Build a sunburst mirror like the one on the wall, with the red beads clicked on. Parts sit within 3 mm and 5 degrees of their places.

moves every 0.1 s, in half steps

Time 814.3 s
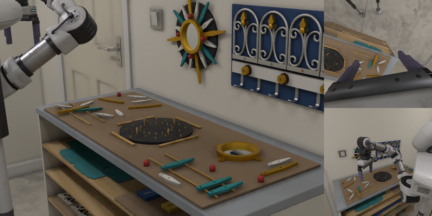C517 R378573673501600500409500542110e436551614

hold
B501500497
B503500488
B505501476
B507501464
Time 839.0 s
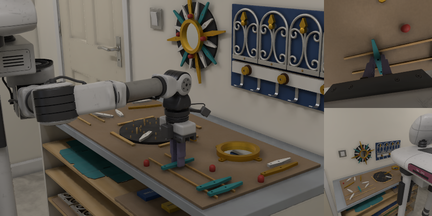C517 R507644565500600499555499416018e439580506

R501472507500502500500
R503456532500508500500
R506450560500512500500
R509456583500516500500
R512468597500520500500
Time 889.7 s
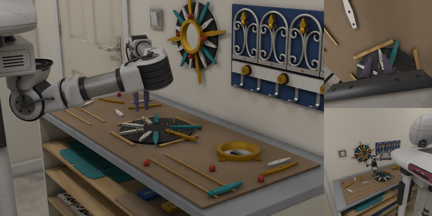C517 R477633669501600500593499537025e492580578

R430484578
R426494583500502500500
R427504581499502502500
R430514578
R443522564
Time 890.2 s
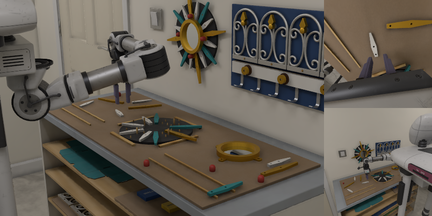C517 R459634691500600499593500536031e490577604

R462524542
R482520521502502501500
R494510508
hold
R500500500
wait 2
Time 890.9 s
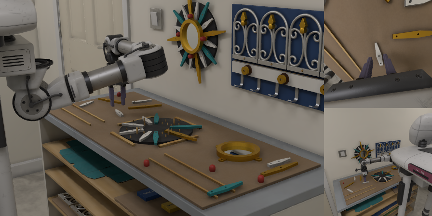C517 R455637695500600500594500535031e489579611

hold
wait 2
R502520501
R504536502499500497500
R502540501
R500532500
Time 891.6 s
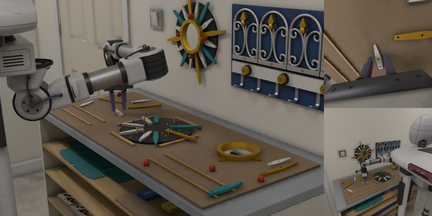C517 R456643695501600500594499535031e489581612

R500520500
hold
hold
R500500500500500500469
hold
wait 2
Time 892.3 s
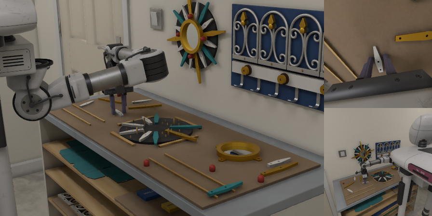C517 R455645695501600500594499535027e489582612

hold
hold
R501496498
R501486498
R503472497
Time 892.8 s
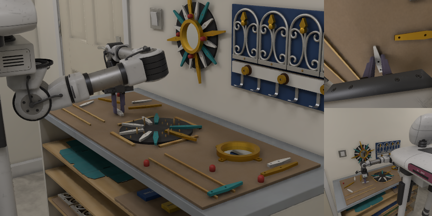C517 R456643695501600500594499535018e489582612

R522456486500508500500
R542446470500520500500
R560454459500528500500
R567468453500534500500
R571480448500536500500
